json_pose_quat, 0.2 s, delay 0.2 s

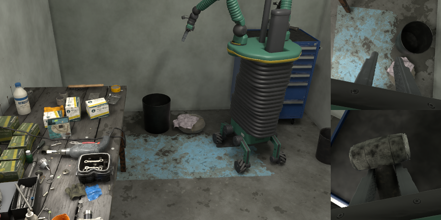R 476 -378 283, 38 17 -91, 41 -91 0, 33. L 331 563 256, 15 35 -92, 92 -39 0, 30. Base. Camera -2153 1517 1048, 83 -27 -49, -30 -95 0
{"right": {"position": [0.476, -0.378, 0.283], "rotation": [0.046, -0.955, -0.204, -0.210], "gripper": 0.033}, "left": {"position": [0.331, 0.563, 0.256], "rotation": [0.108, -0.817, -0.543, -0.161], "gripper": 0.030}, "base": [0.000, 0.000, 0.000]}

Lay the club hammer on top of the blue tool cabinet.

{"right": {"position": [0.542, -0.397, 0.254], "rotation": [0.046, -0.955, -0.204, -0.211], "gripper": 0.001}}
